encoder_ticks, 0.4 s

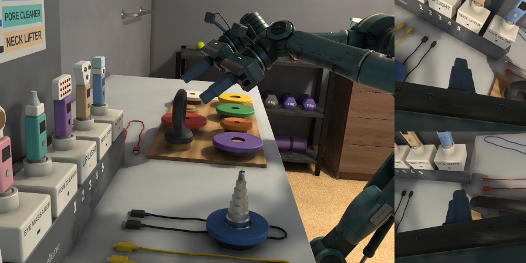R joints 87 27 -77 86 -139 73 61, 672 -109 226, 79 0 -61, 0 -100 0, 0. L joints 87 19 -80 81 -140 74 65, 673 58 216, 79 0 -62, 0 -100 1, 0. Torso joints 354. Base. Camera 961 949 434, -28 -91 -30, -96 27 6
3033,2350,1171,3024,469,2882,2742,0,3042,2259,1143,2965,455,2892,2786,0,354,0,0,2048

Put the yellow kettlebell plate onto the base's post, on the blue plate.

3034,2350,1171,3025,469,2883,2742,0,3042,2261,1143,2968,455,2892,2787,0,354,-1,0,1890
